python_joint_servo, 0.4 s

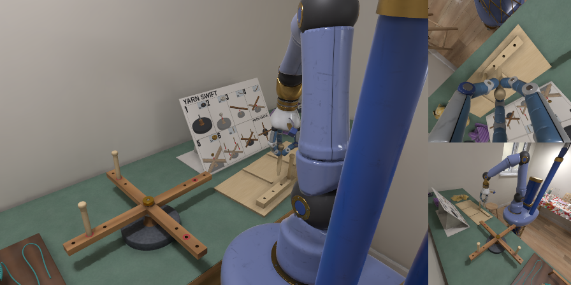R joints 12 8 -31 122 6 48 -67, 334 -238 994, 3 -3 -100, 94 35 2, 7, tips 0 -10 145, 9 5 146, -12 7 146. Torso joints 530. Base. Camera -168 472 1471, 67 -58 -47, -65 -76 1
arm.servo_j([0.201, 0.138, -0.549, 2.133, 0.097, 0.846, -1.167])
arm.gripper.move(0.007)
arm.move_thumb(0.000, -0.010, 0.145)
arm.move_index(0.009, 0.005, 0.146)
arm.move_middle(-0.012, 0.007, 0.146)
torso.move(0.530)
base.move(0.000, 0.000, 0.000)

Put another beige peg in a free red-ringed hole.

arm.servo_j([0.050, -0.183, -0.393, 2.429, -0.108, 0.702, -0.724])
arm.gripper.move(0.021)
arm.move_thumb(0.000, 0.012, 0.130)
arm.move_index(-0.021, -0.012, 0.120)
arm.move_middle(0.017, -0.010, 0.122)
